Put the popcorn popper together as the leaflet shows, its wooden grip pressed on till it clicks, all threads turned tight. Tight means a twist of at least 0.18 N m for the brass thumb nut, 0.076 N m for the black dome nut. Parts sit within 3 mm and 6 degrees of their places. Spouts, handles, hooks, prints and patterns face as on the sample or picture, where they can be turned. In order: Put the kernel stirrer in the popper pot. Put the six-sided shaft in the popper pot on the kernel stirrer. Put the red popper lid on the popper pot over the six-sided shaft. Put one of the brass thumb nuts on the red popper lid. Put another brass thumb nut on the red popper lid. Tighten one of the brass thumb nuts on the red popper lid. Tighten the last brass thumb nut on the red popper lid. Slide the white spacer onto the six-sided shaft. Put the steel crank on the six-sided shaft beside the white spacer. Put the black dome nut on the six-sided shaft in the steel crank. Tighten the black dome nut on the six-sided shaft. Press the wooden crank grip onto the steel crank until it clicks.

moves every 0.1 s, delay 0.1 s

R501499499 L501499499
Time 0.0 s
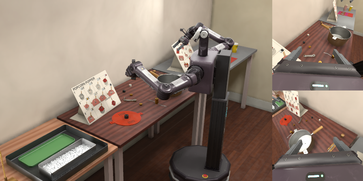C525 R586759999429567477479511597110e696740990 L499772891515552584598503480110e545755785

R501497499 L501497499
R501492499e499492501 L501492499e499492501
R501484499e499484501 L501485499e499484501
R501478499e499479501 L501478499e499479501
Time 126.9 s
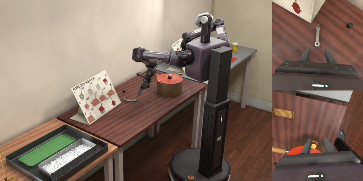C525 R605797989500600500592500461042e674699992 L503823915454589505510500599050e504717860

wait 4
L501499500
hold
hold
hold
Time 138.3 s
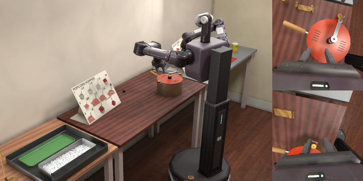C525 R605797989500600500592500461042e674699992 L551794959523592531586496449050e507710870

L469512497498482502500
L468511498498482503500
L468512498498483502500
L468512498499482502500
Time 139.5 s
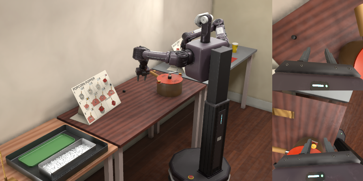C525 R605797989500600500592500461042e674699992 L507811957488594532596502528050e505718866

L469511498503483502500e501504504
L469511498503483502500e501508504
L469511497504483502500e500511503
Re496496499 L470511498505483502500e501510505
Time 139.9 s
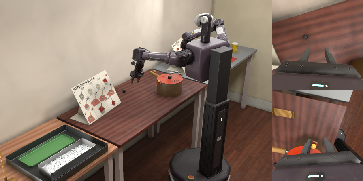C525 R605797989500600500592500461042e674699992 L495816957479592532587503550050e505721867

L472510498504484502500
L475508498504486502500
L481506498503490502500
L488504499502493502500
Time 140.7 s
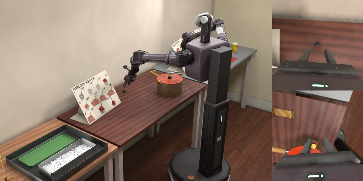C525 R605797989500600500592500461042e674698992 L477823956464588530565500576050e505726868

hold
hold
hold
L502499499
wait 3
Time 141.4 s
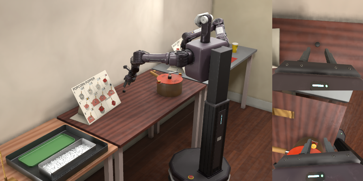C525 R605797989500600500592500461042e674698992 L477823956465588530565500576050e505726868

L497509503
L493520506
L491527508
L489527509
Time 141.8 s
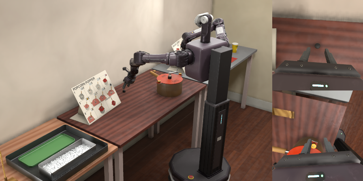C525 R605797989500600500592500461042e674698992 L475829958465588530565500576050e506728871

L491522507
L494515505
L498507502
hold
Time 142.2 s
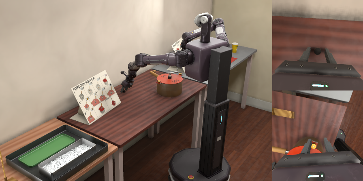C525 R605797989500600500592500461042e674698992 L471838961465588530565500576050e509735877

hold
L501499499500500501460
L500499499500500501460
L501499499500500500460
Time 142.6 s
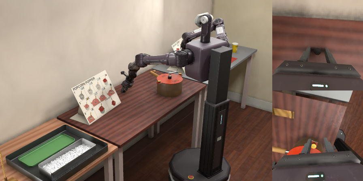C525 R605797989500600500592500461042e674698992 L471838961464588530565500576050e509735878

L501499499500500500460
L501499499500500500468
hold
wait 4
L502488499
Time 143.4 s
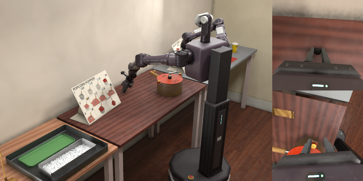C525 R605797989500600500592500461042e674698992 L471838961464588530565500576024e509735878

L506476499500501500500
L518470498500503500500
L532470496499506499500
L543472496499508499500
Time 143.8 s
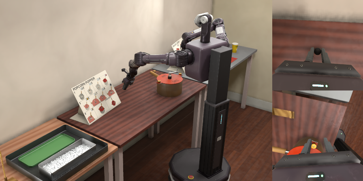C525 R605797989500600500592500461042e674698992 L474830961465588531566500575024e507730874

L550475496499509499500e497484492
L552477496499510500500e498486495
L551477496499510500500e499489497
L552477496500510499500e499490498
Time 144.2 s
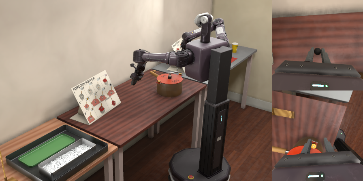C525 R605797989500600500592500461042e674698992 L495819959470589534576501565024e505723868

L552477495500510499500e500489501
L552478495499510499500
L551478496499510500500
L551478496500510500500
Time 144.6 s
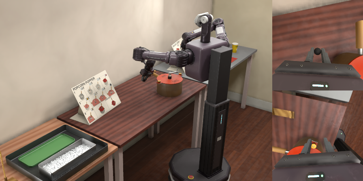C525 R605797989500600500592500461042e674698992 L518809957476589538585500553024e505718867

L552477495500510500500
L552477495500510500500
L552477496501510500500
L551478495501509500500e510485523
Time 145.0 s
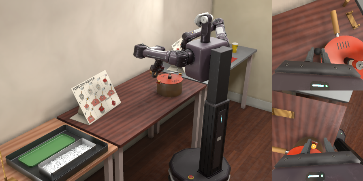C525 R605797989500600500592500461042e674698992 L540799955482589542592500539024e507714873

L550478495500509500500
L548479496500509500500
L544480496501508500500
L533485497501506500500
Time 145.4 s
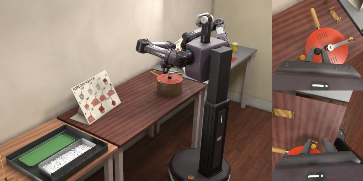C525 R605797989500600500592500461042e674698992 L560791954487589544596500527024e512708883

L522490497500505500500e509487511
L510495498e505489504
hold
L500500498
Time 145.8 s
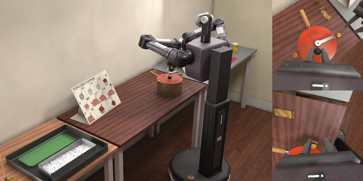C525 R605797989500600500592500461042e674698992 L573785953491588546598501519024e517702889

hold
L500499500
L499500508
L498502515
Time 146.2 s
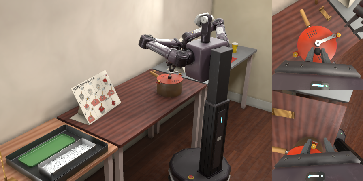C525 R605797989500600500592500461042e674698992 L573785953491588546598500519024e517702889

L496506518
L496509518501500500500
L498510511
L500509502
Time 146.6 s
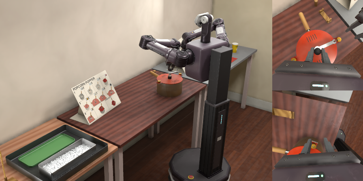C525 R605797989500600500592500461042e674698992 L571788961491588546598500519024e518705892

hold
L501501498
hold
hold
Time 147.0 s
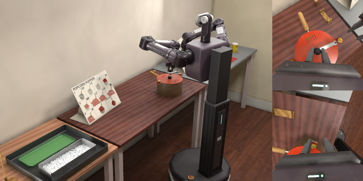C525 R605797989500600500592500461042e674698992 L571790962491588546598501519024e518706893

L500501499
L500502499
hold
hold
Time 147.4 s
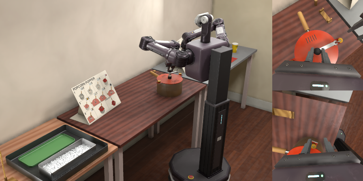C525 R605797989500600500592500461042e674698992 L571791962491588546598500519024e518707893

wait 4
L500499498
hold
hold
L500500499500500500515
hold
hold
hold
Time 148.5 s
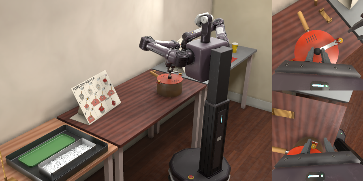C525 R605797989500600500592500461042e674698992 L571791962491588546598500519024e518707893

hold
hold
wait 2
L500490496
L501481494500499499500
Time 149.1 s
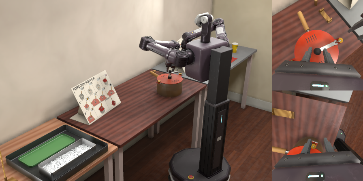C525 R605797989500600500592500461042e674698992 L571791962491588546598500519039e518707893

L503475490499497498500
L503473486497494497500e503478493
L504477484496491495500e505473492
L504484484495489494500e504480493
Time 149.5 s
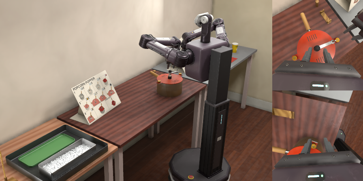C525 R605797989500600500592500461042e674698992 L572781958491589544597498523039e518700890

L504488485494489494500e504485495
L503490487495490494500e505484494
L502493490497492496500e504486495
L502495493498495498500e503491497
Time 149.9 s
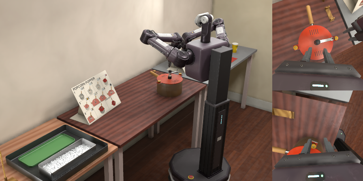C525 R605797989500600500592500461042e674698992 L573775952493593536592492539039e520691887

L501497496498498499500e502495499
hold
hold
hold
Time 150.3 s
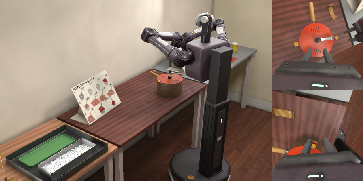C525 R605797989500600500592500461042e674698992 L574774950493594533589491544039e521688886

hold
B501500499
B506503492
B516507479
B528511465
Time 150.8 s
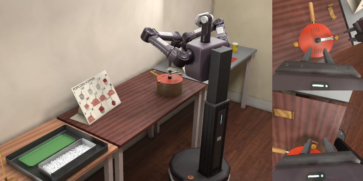C525 R606797990499600500592500460042e674698992 L574774951494594533590491543039e520688888

B536513456
B540514451
B540515450
B536514454
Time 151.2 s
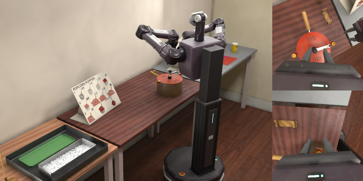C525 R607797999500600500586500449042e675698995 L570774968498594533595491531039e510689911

B529510463
B519506476
B507503490
hold
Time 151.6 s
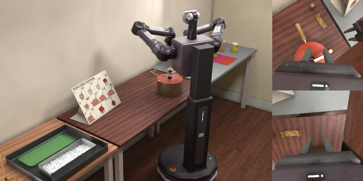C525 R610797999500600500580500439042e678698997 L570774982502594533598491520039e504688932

hold
hold
hold
hold
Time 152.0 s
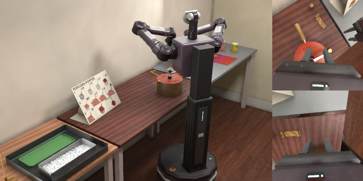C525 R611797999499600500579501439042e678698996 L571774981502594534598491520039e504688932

hold
hold
hold
hold
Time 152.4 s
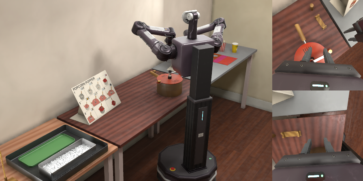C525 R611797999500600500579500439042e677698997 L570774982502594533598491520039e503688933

R499499497499496501503 L500501495498497499500
R498500496498492502500 L500503492496494498500
R497500495498488504500 L500505488495490497500e502497500
R497500493497485505500 L500506485494487497500e505492499
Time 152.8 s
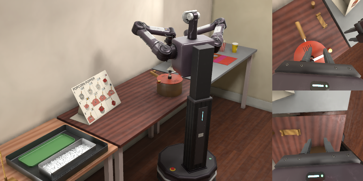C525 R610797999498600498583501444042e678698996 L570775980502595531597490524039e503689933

R497500492497484506500 L501506482493486497500e504496501
R497500492497483506500 L501507481492486497500
R496500492497483507500e509509499 L500508481491485497500
R495500492498483507500e510513500 L500508482491485498500
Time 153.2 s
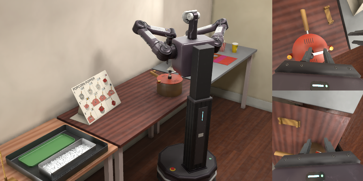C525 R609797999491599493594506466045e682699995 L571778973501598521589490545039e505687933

R496500492498483507500 L501507482492485498500e504499503
R497499492498483507500 L501506481492485499500e505494500
R497499492499483508500 L500506482493486499500e504498501
R496499492499483508500 L500505485494488500500
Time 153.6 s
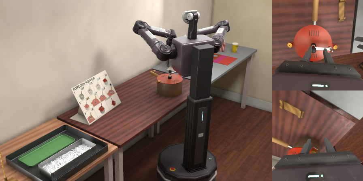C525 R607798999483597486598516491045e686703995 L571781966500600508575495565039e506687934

R496500492499483508500 L500504489495491500500
R496500493500484509500 L500503492497494500500
R496500492500484509500 L500501495498497500500
R496499492501484509500
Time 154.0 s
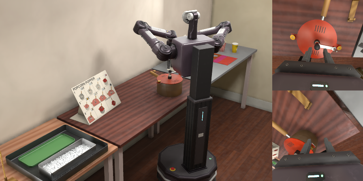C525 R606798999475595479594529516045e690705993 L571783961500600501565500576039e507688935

R496499492501484510500e506509498
R496499492501484510500e508511498
R497499492501484510500
R496499492501484510500
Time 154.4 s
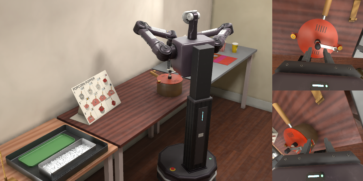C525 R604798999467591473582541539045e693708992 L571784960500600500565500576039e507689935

R496499492502485510500
R496499492503485511500
R496499492503485511500
R497499492503486511500
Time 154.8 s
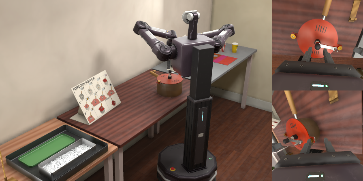C525 R603797996460586467563552558045e696710991 L571783961500600500565500576039e507689935

R497499492503486511500
R496499492503486512500
R496499492503486512500e503509500
R496499493504486512500e503509500
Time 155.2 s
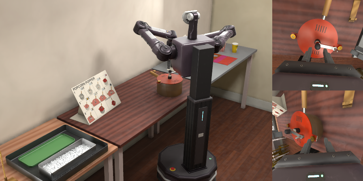C525 R601797993454580461539557572045e698712990 L571783961500600500565500576039e507689935

R496499493505487512500
R497499492505487513500
R497499492505487513500
R496499492505488513500
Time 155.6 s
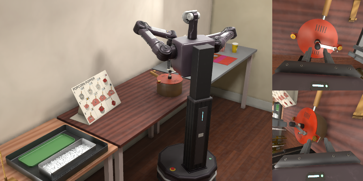C525 R600797991448574457515557581045e700715989 L571784961500600500565500576039e507688936

R496499493505489513500
R497499493505489513500
R497498493506488514500
R496498492506489514500
